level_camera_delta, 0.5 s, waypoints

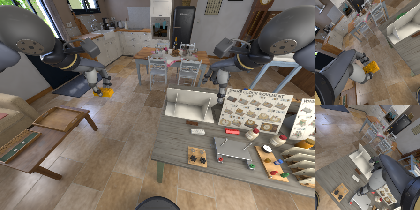R 203 229 328, 0 100 0, -14 0 99, 72, tips 15 -12 123, 15 106 124, 6 44 74, -10 41 66, -21 39 59. L -205 228 329, 0 100 1, -14 1 -99, 25, tips 15 -26 124, 24 -67 125, 6 -66 125, -10 -43 56, -22 -41 51. Base. Head 0 43. Camera 710, 0 68 73, 100 0 0

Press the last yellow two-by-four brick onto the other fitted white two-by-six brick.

R517564540500507500474t500518498i500480496m500499501r500500500l501500500 L500500500500500500485t504466486i498517495m499518492r500500500l501501500 B500500500 E501500
